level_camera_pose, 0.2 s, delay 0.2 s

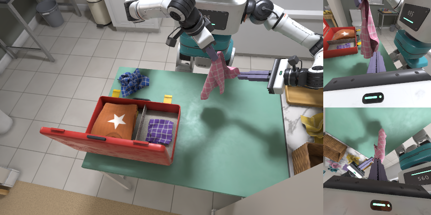R 140 570 544, 46 88 10, -34 7 94, 2. L 273 703 550, -78 44 44, 40 -20 90, 2. Base. Camera 932, -8 86 50, 100 9 0
R535642386546588510466507594002 L568676387422544544540480590002 B500500500

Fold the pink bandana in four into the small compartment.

R530646384539592500475510596003 L571671383428561533536492593000
